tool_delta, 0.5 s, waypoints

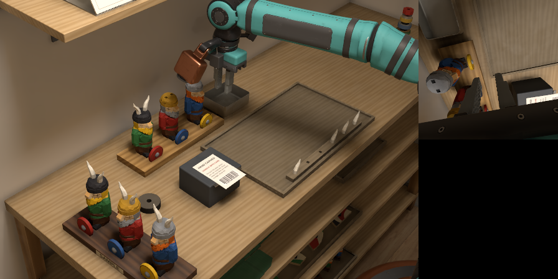R 66 862 1358, -1 100 0, 75 0 -66, 25. Base. Camera 1043, 2 61 79, 100 -3 0

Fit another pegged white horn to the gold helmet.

R615682527500501501500 B500500500
